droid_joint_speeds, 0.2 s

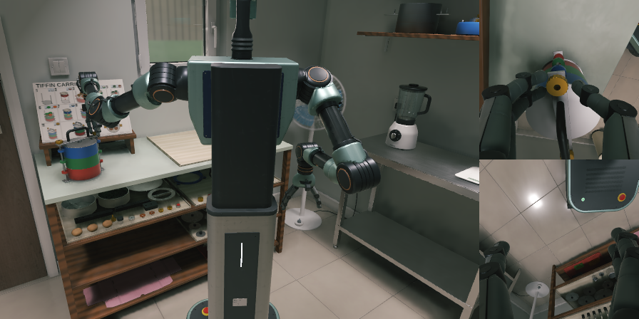R joints -50 17 139 11 -87 -77, 162 -267 794, 0 0 -100, 0 100 0, 126, tips 0 -75 146, 12 74 147, -12 74 147. L joints 41 50 58 37 -108 14, 502 629 993, 0 0 -100, -77 -63 0, 32, tips 0 25 145, 12 -24 147, -12 -24 146. Torso joints 742. Base. Camera -982 80 1465, 92 -7 -38, -7 -100 3

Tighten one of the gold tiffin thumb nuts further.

[0.00, 0.00, 0.00, 0.00, 0.00, 0.00, 0.00, 0.000, 0.000, 0.000, 0.000, 0.000, 0.000, 0.000, 0.000, 0.000, 0.02, -0.01, -0.02, -0.02, 0.00, 0.40, 0.75, 0.000, -0.005, -0.001, 0.000, 0.009, 0.000, 0.000, 0.007, 0.002, 0.000, 0.000, 0.000, 0.00]
